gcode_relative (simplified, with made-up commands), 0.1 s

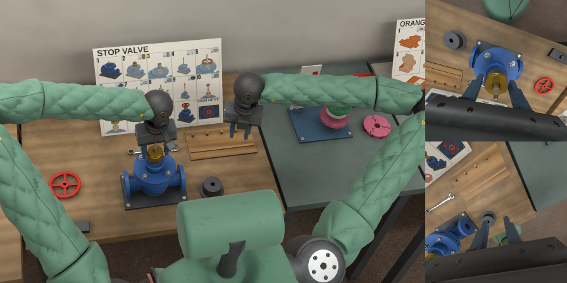R 579 -238 993, 0 0 -100, -38 -93 0, 33. L 578 21 980, 0 0 -100, 2 100 0, 54. Base. Camera -459 309 2437, 56 -25 -79, -29 -95 10

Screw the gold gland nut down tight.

T2 G91 G1 X-0.5 Y-0.2 Z0.2 A0.0 B0.0 C7.6 S40.5
